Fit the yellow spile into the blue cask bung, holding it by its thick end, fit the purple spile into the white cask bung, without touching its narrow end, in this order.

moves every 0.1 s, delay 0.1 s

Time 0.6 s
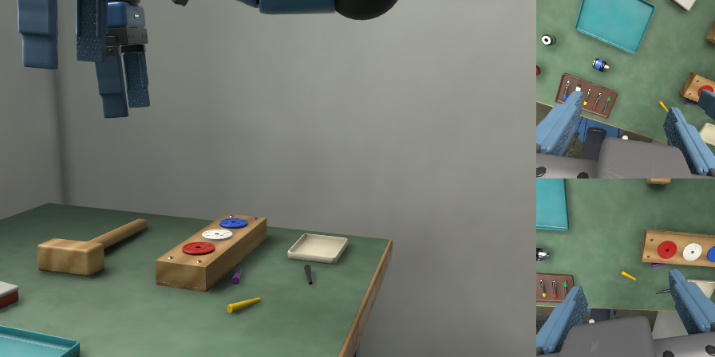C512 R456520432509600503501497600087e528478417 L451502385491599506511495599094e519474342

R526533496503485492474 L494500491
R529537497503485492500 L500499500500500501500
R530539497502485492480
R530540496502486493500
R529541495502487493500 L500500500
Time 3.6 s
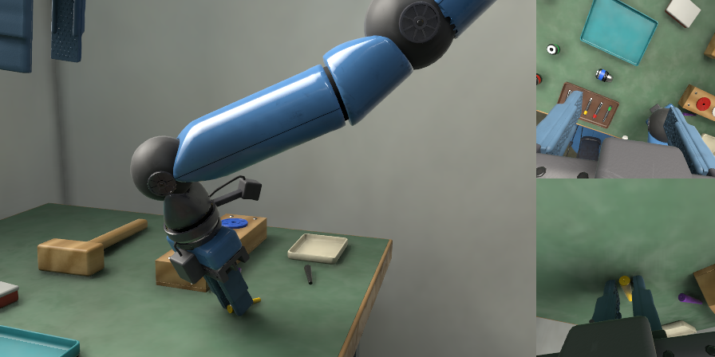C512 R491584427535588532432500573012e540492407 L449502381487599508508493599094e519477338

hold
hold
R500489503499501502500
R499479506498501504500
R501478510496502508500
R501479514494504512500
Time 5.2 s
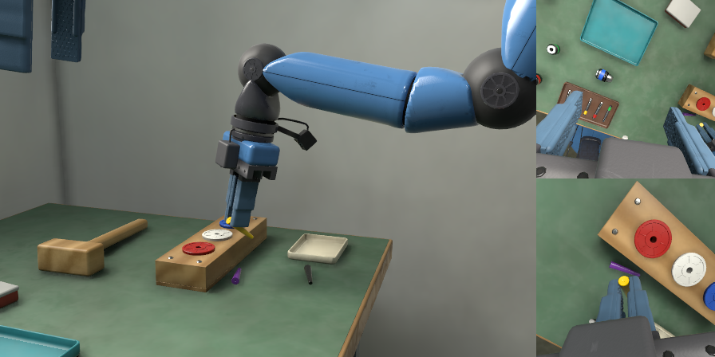C512 R489563458476597498453490587010e574510421 L449502381487599508508493599094e519477338

R498494533492505516500
R498495533492505516500
R498496532492505516500
R498497531492505516500
R498498529492505516500
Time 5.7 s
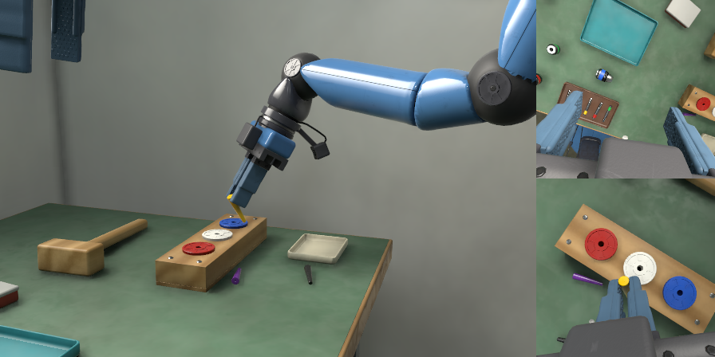C512 R487560476447584487464492593010e577509430 L449502381487599508508493599094e519477338

R499499527493506516500
R499500524493506516500
R499502520492505516500
R499505518492504515500
R499507516494504513500
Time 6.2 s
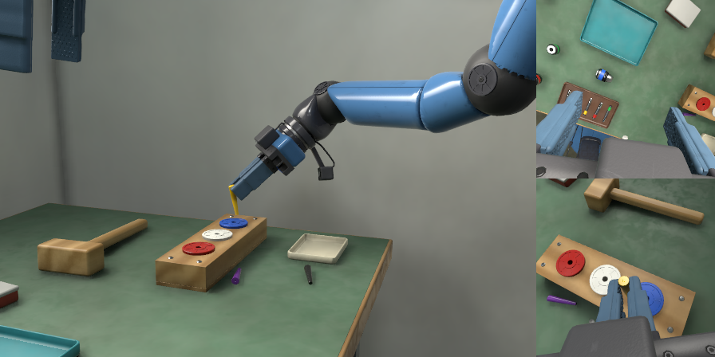C512 R486560488425564482474497597010e578507436 L449502381486599508508493599094e519477338

R500506510496503508500
R500503504
hold
hold
hold
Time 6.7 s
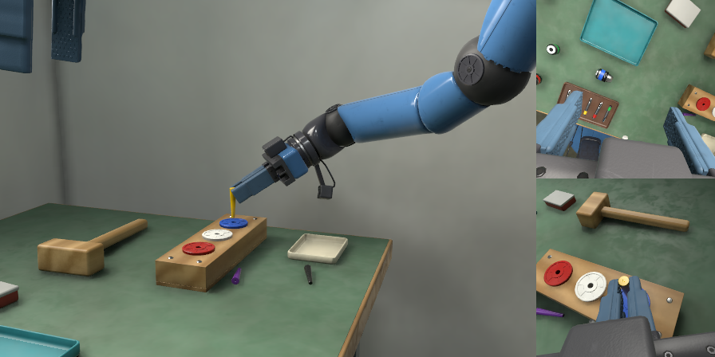C512 R486562493417552482478500598010e577505442 L449502381487599508508493599094e519477338

hold
R501502500
R501505501
R500506501
R500505500
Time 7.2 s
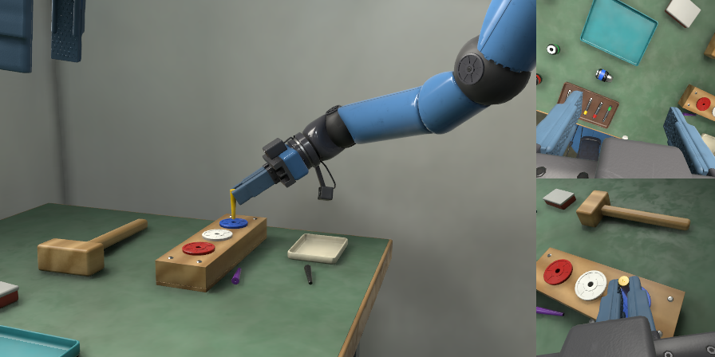C512 R486564493417552482478500598010e576504443 L449502381486599508508493599094e519477338

R500504499
R500503500
hold
hold
hold
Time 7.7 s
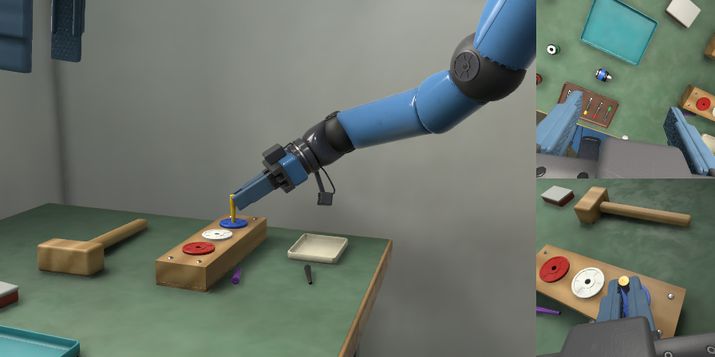C512 R486566493417552482478500598010e576504443 L449502381486599508508493599094e519477338

R501504500
R501508500
R500509500
R500508500
R500506500
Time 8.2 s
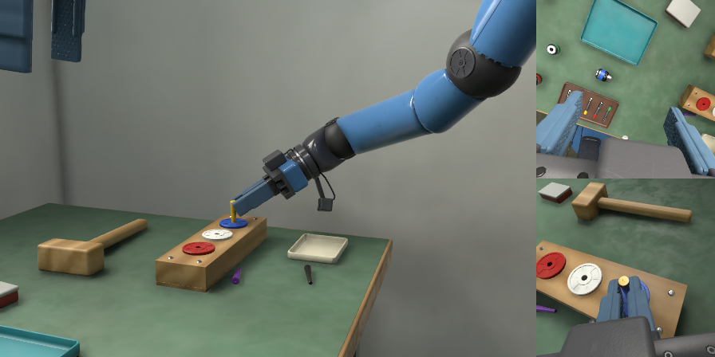C512 R486570493417552481478500598010e574502445 L449502381487599508508493599094e519477338

R500504500500500500511
hold
hold
R500501500
R499499500
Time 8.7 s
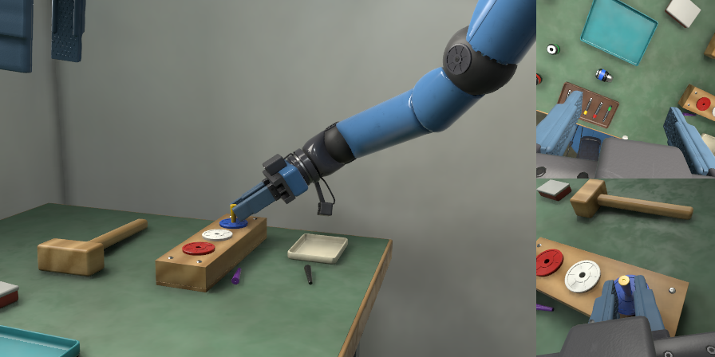C512 R486571493417552481478500598021e574501446 L449502381487599508508493599094e519477338

R497491499501500495500
R496483498502500490500
R494481498503500489500
R494484498502500489500
R496491499501500493500
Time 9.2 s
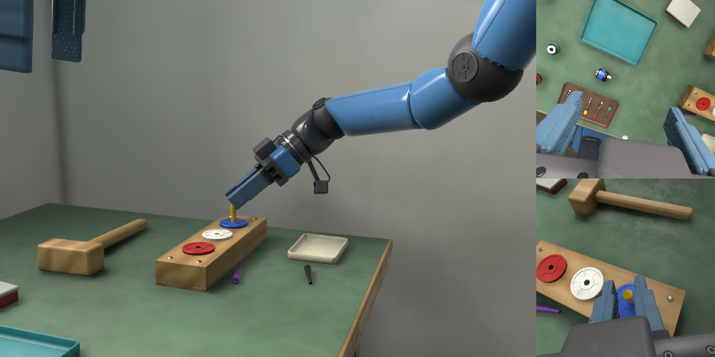C512 R484564493425564483478500598021e574504442 L449502381486599508508493599094e519477338

hold
R500500500
R500499500500500500479
hold
hold
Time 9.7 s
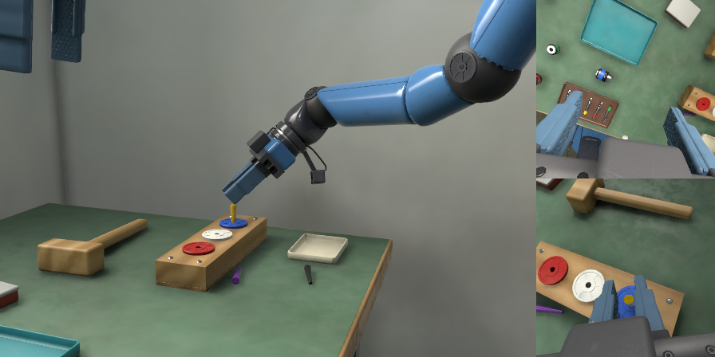C512 R483563493428567484479500598021e573504441 L449502381487599508508493599094e519477338

hold
hold
hold
R501501500
R501503500
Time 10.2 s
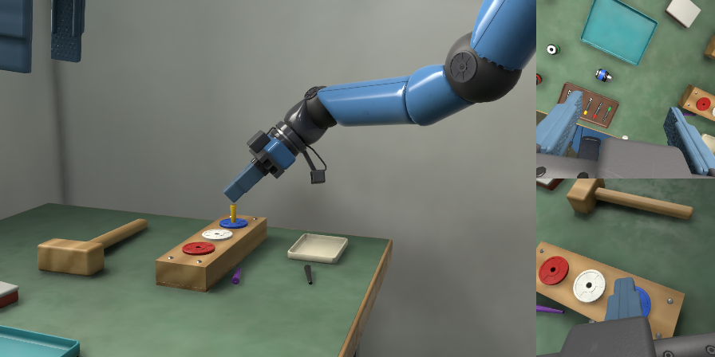C512 R483563493428567484479500598000e573504441 L448502381487599508508493599094e519477338

R501506500
R500507500
R501509499
R502512498
R502513498
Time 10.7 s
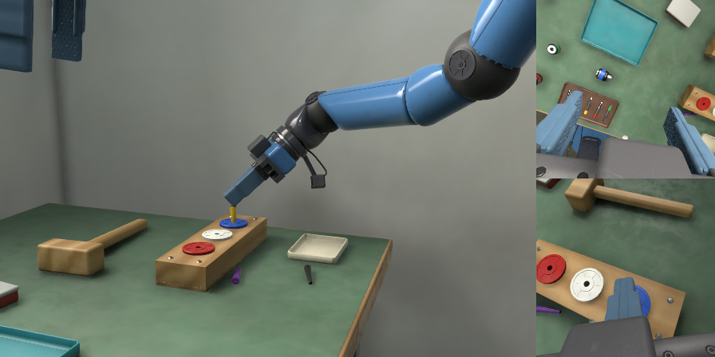C512 R483565493427566484479500598000e573503442 L449502380486599508508493599094e519477338

R501512498
hold
hold
R500501499
R500492499500499498500
R498484497504497496500
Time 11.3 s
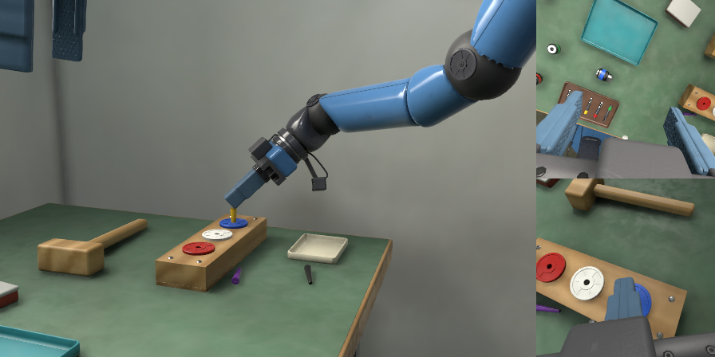C512 R484565492427567484478500598000e573504441 L449502381486599508508493599094e519477338

R500482493509494492520
R502486489511492490500
R503491489512491490540
R502495488512490490500
R501498487512490489500
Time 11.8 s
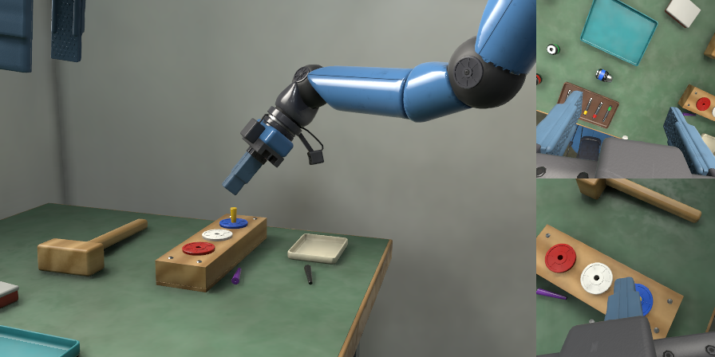C512 R484558488440580489465487593009e573506436 L449502380486599508508493599094e519477338

R501500487512491489500
R502500486511491490500
R503500484511491490500
R502500482512491489500 L501499499
R502502481512491489500
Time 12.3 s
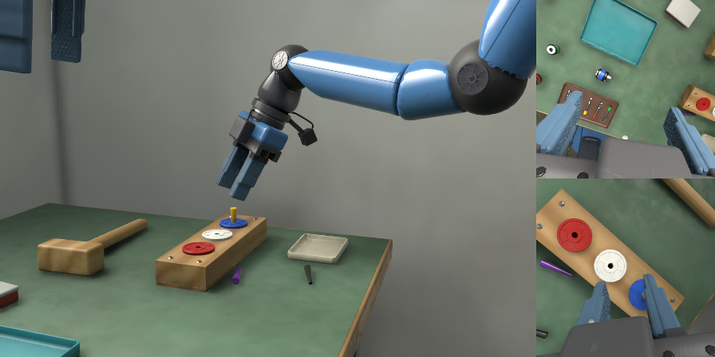C512 R485558481457590498447477582040e571507431 L448503381487599508508493599094e519477338

R502503481512491490500
R503504482512491490500
R503504482512490489500
R502505482512490489500
R502505482512491490500
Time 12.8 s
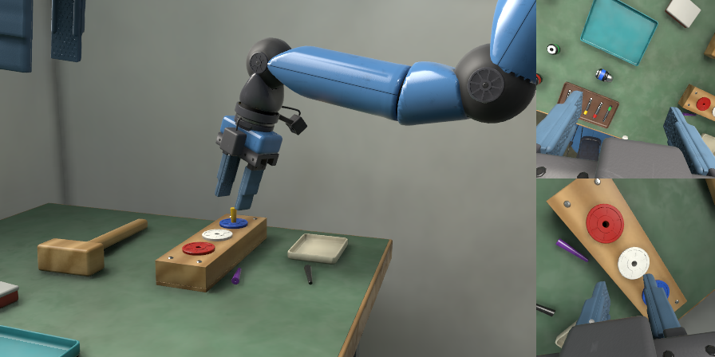C512 R486560471475596514429472564040e570509423 L449502381487599508508493599094e519477338

R503506482512491490500
R503506483512491489500
R502507483512491489500
R502508484511491490500
R502508485511491489500
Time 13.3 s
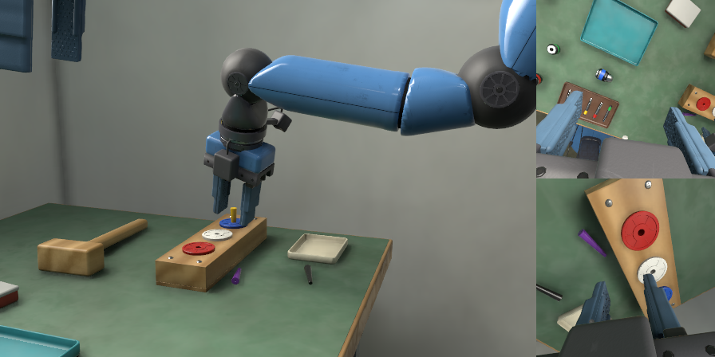C512 R487563461490594533414475544040e569509416 L449502381486599508508493599094e519477338

R502508487512491489500
R501508488512491490500
R502508489512491490500
R502508491512491490500
R501509493512491490500
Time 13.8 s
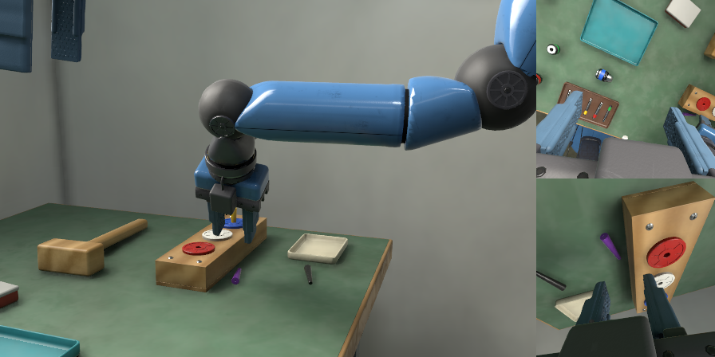C512 R488568454500585553404486523040e567509411 L449502381487599508508493599094e519477338

R500509496512491489500
R500508497511491490500
R500505498506494494500
hold
hold
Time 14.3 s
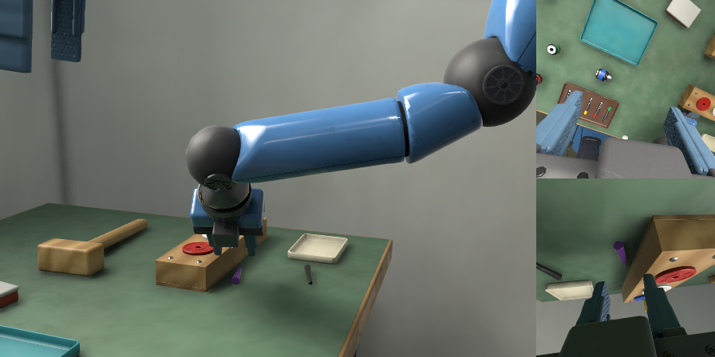C512 R489572452504572569400500506040e563507407 L448502381487599508508493599094e519477338

R501499500
hold
R500500500500500500478
R500500500
hold
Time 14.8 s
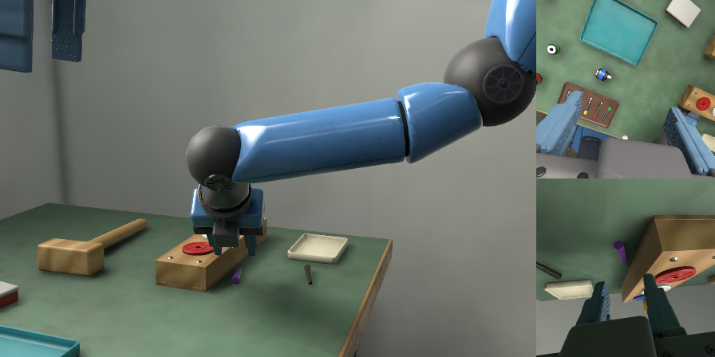C512 R489572452504572569400500506040e563507407 L449502381487599508508493599094e519477338

hold
hold
hold
R500501500
R501510501
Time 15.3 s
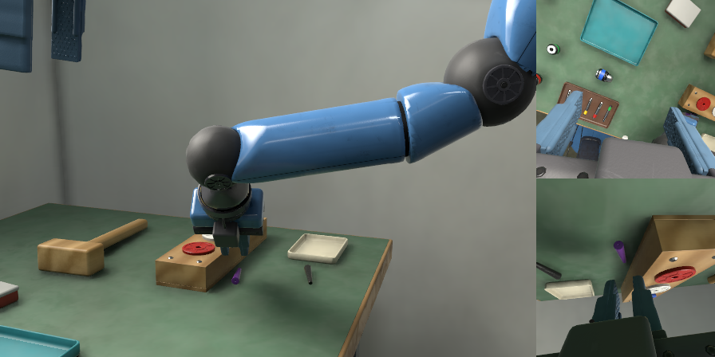C512 R489572452504572569400500506018e563507407 L449502381487599508508493599094e519477338

R501520501
R501521501
R501518501
R501513500
R501509499
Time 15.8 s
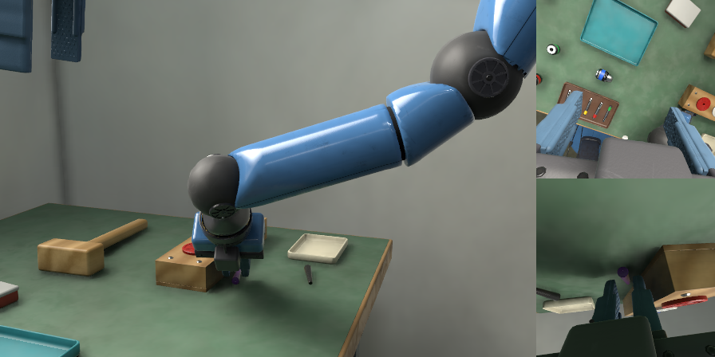C512 R489582453504572569400500506018e559505408 L448502381487599508508493599094e519477338

R500504499
R500501500
hold
R500500500500501500482
hold
hold
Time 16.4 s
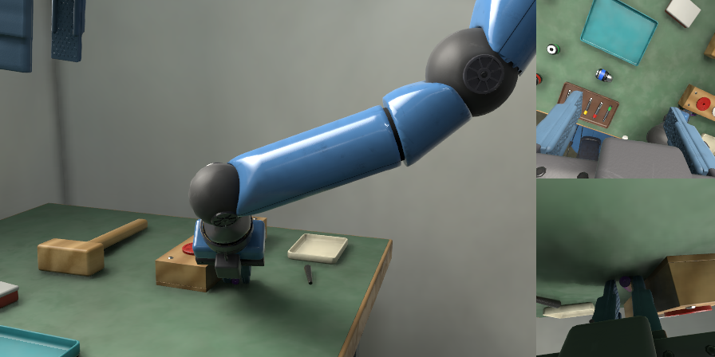C512 R489584452505572569400500506018e558505408 L449502381486599508508493599094e519477338

hold
hold
hold
R500486502497501502500
R499474504493503504500
R499474505490506506500
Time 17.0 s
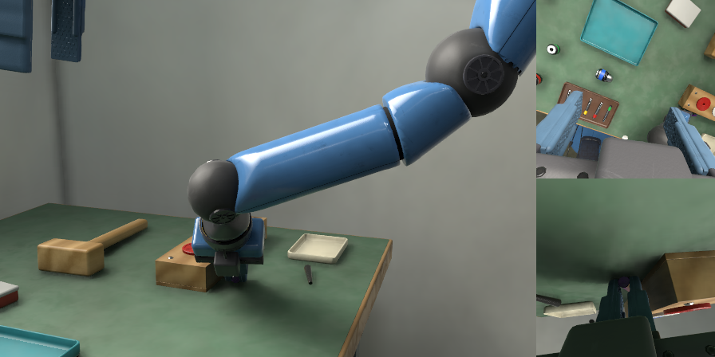C512 R489581453504573568400499507010e559506408 L448502381487599508508493599094e519477338

R499479506487507508500
R498483507486507508500
R497485508486508508500
R497487509486508508500
R497488509486507508500
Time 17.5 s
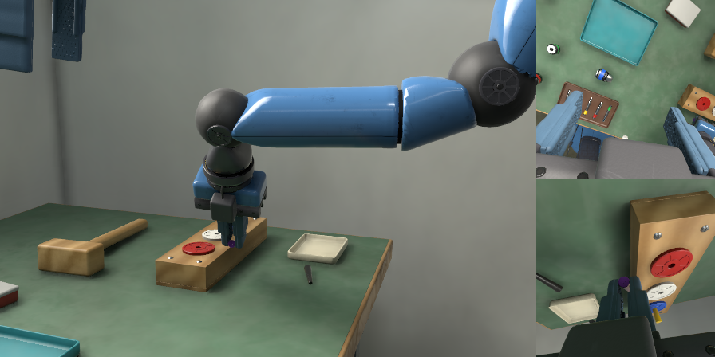C512 R488569457500589546403488523010e566508414 L449502381487599508508493599094e519477338

R497488510486507508500
R497488510486508508500
R497490511486508508500
R497491511486508508500
R496492512485507509500
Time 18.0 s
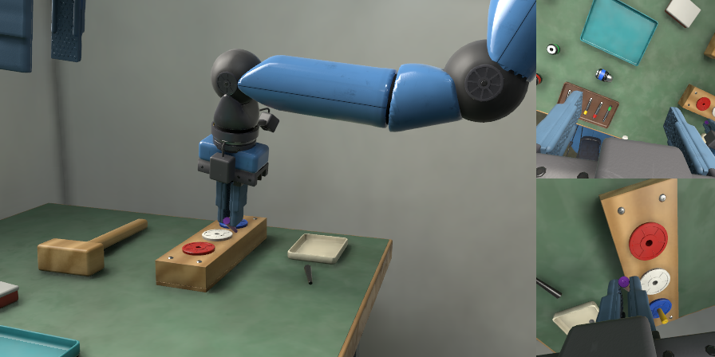C512 R486564462492597523410483539010e566507419 L449502381487599508508493599094e519477338

R496493512485507509500
R497495511486508508500
R497495511486508508500
R497495511486507508500
R497497510486507508500
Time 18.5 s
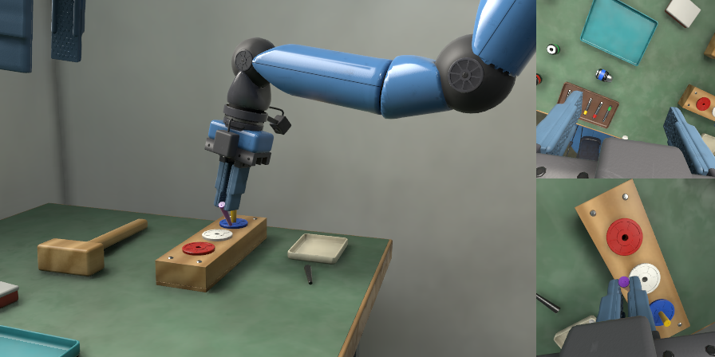C512 R484560469476597496420483558010e565505429 L449502381487599508508493599094e519477338

R497497510486508509500
R497498510486508509500
R497500509486507508500
R498500508486507508500
R498501508486508508500
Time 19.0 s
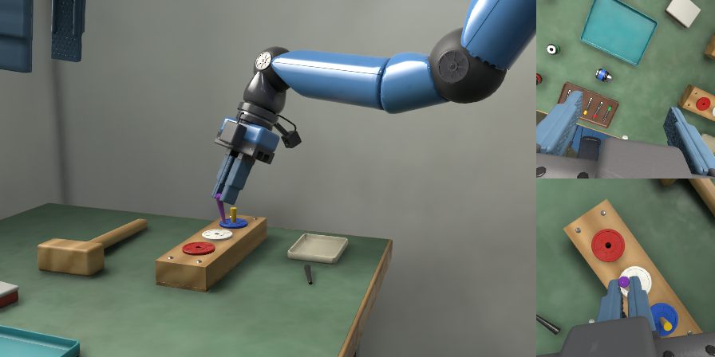C512 R482560474460588474432490573010e566502437 L449502381486599508508493599094e519477338

R498502507486507508500
R498505506487507508500
R499508505489506507500
R500505503494504504500
hold
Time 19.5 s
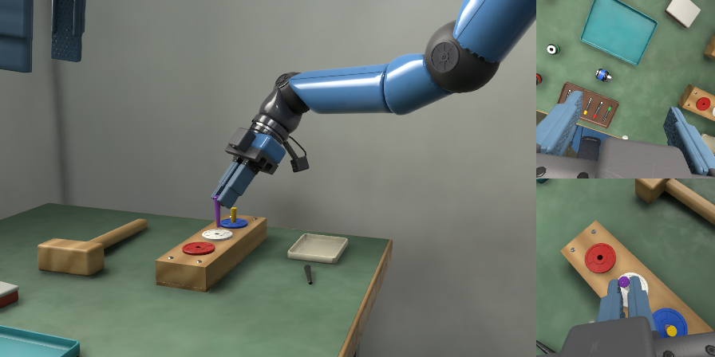C512 R481562477445574462442499581010e566500443 L449502381486599508508493599094e519477338

hold
hold
R500500500
hold
R500502500
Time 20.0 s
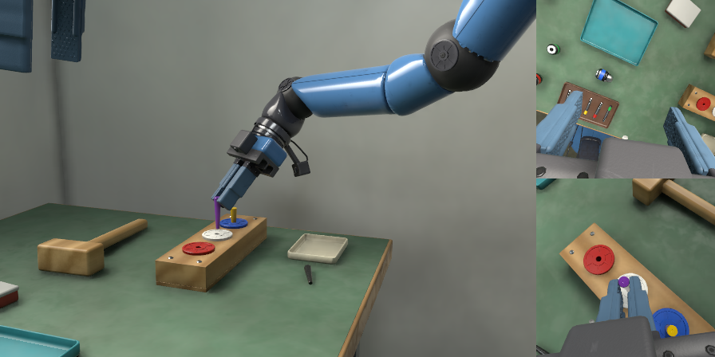C512 R481562477444573461443500582010e566500443 L449502381487599508508493599094e519477338

R500505499
R500505499
R500505499
R500504500
R500503500
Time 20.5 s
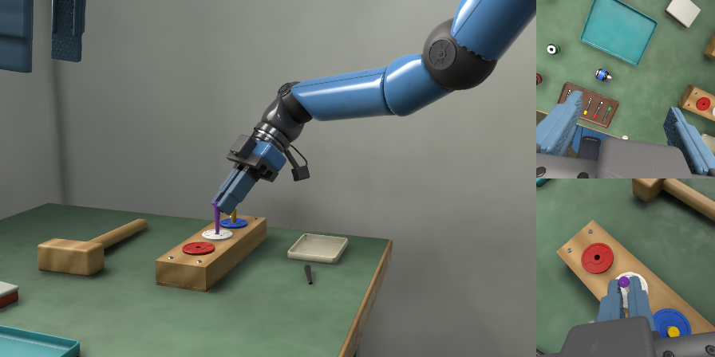C512 R481565477444573461443500582010e566500443 L449502381487599508508493599094e519477338

hold
hold
R501500500
hold
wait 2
R500504500
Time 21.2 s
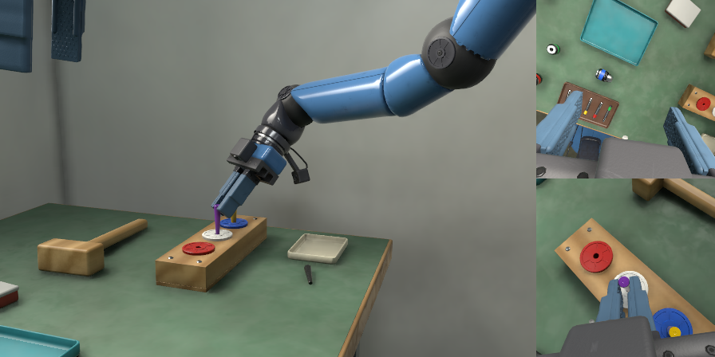C512 R481566477444573461443500582010e566499444 L449502381487599508508493599094e519477338

R500508500
R500508500
R500508500
R500506500
R500504500500500500510
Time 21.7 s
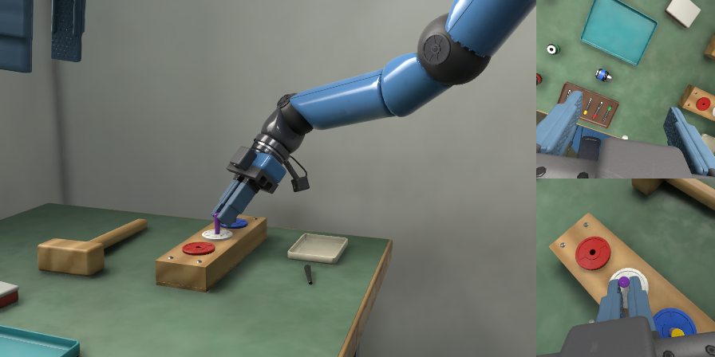C512 R481570477444573461443500582010e564498445 L449502381487599508508493599094e519477338

hold
hold
R500501500
R500501500
hold
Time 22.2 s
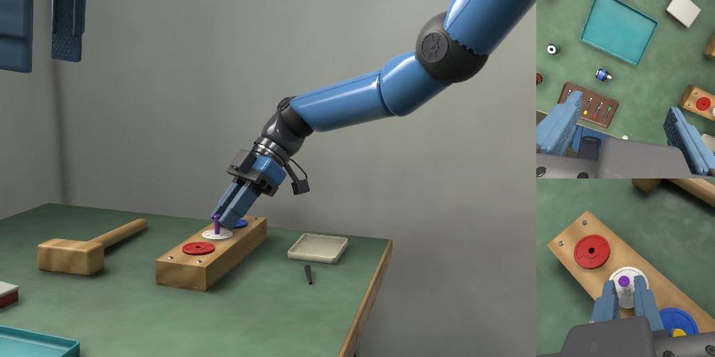C512 R481571477444573461443500582020e564497446 L449502381487599508508493599094e519477338

R500498499
R498491498
R495483496
R493482495
R493486494
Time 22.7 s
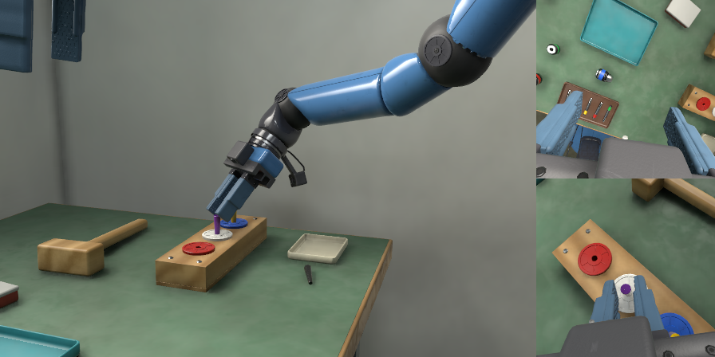C512 R479566476444573461443500582020e565499444 L449502381487599508508493599094e519477338

R496492496
hold
hold
R500500501500500500480
hold
R500499500
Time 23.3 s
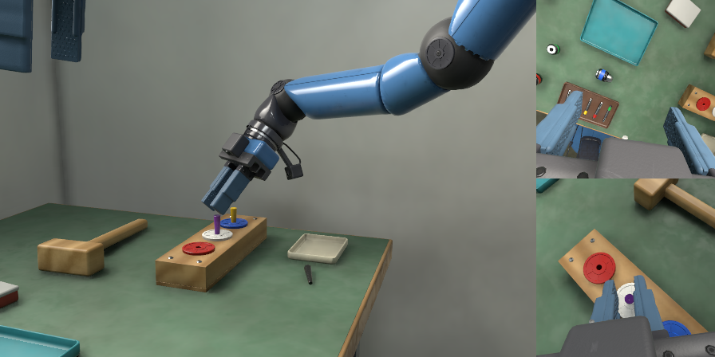C512 R477563475444573461443500582020e565499443 L449502381487599508508493599094e519477338

hold
hold
hold
hold
R501503500
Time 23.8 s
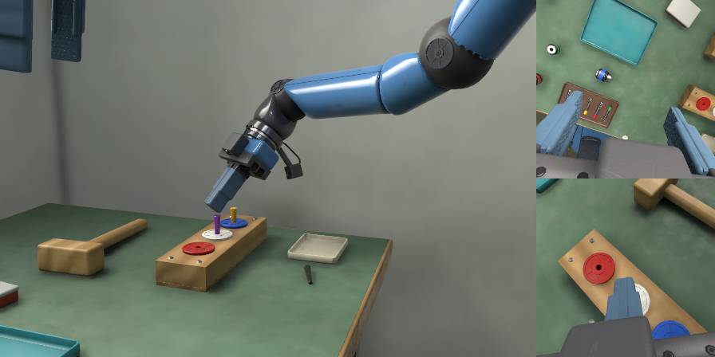C512 R477563475444573461443500582000e565499443 L449502381487599508508493599094e519477338

R501506500
R500508499
R501509499
R502512498
R502513498
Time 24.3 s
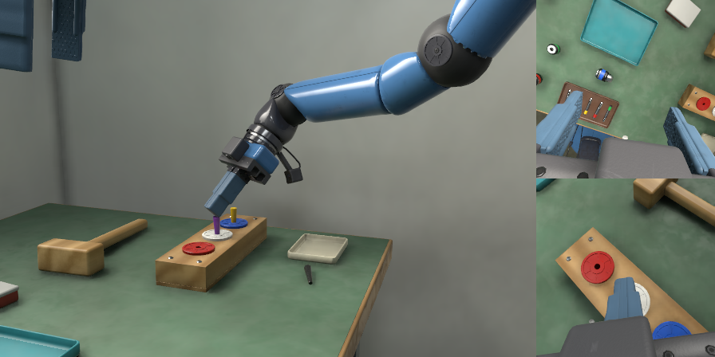C512 R478565475443573461443499582000e564498443 L449502380486599508508493599094e519477338

R501511499
hold
hold
hold
R500501499
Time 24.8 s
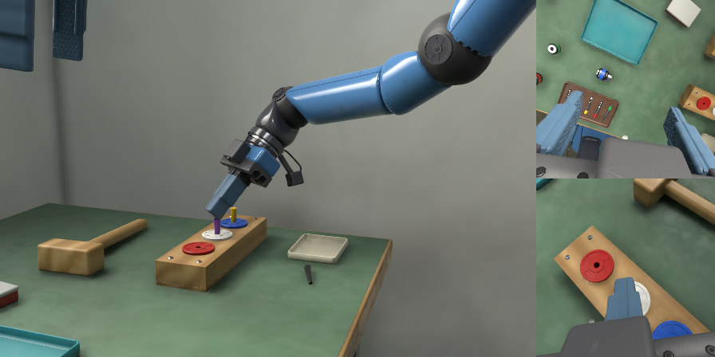C512 R478566475443573461443499582000e564498444 L449502380486599508508493599094e519477338

R501491500500500499540
R503479504500500499540
R509471507500500500540
R516470508500499500540
R519472510500499500540
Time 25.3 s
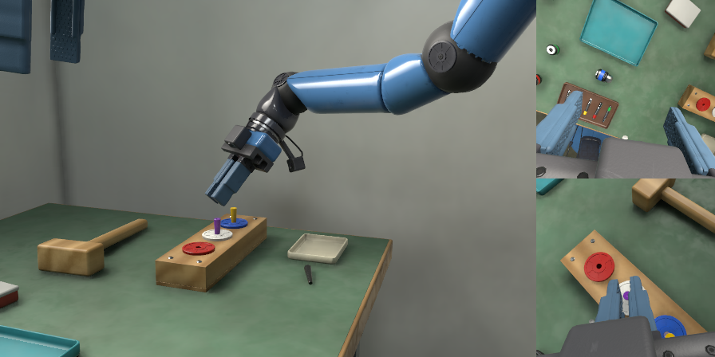C512 R479559477444573462443500582019e567501442 L448503381487599508508493599094e519477338

R519477512500500500540
R516483511499500500540
R508491507499500500532
R502497502
hold
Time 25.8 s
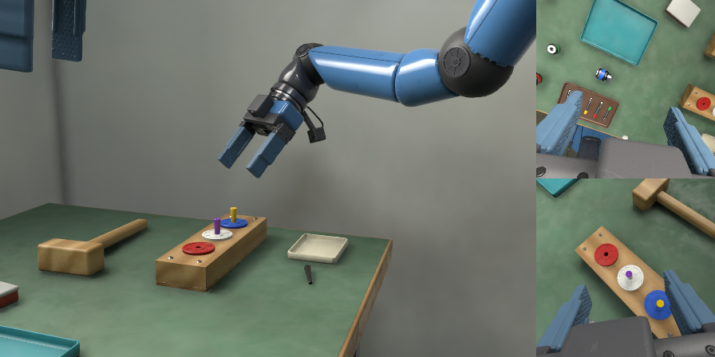C512 R488548482444573461443500582094e571502443 L449502381487599508508493599094e519477338

hold
hold
R500499500
hold
hold
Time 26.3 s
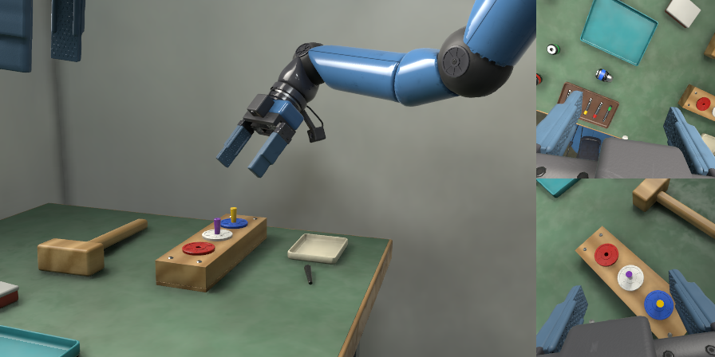C512 R488547482444573461443500582094e571502443 L449502381486599508508493599094e519477338

R500499500
hold
hold
hold
hold
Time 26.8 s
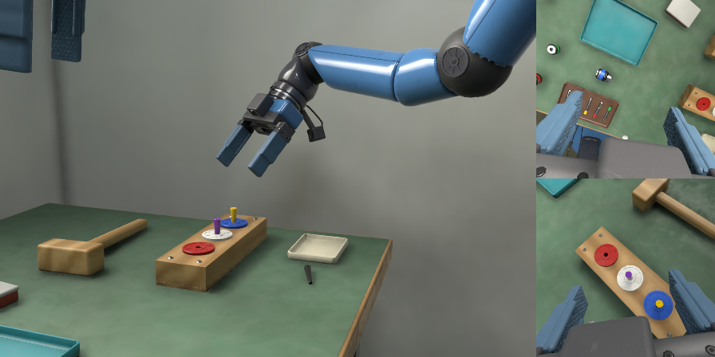C512 R488547482444573461443500582094e571502443 L449502381487599508508493599094e519477338

hold
hold
hold
hold
hold
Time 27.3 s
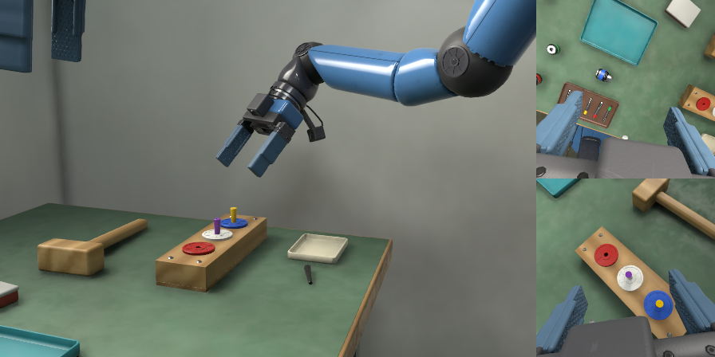C512 R488547482444573461443500582094e571502443 L449502381487599508508493599094e519477338

done
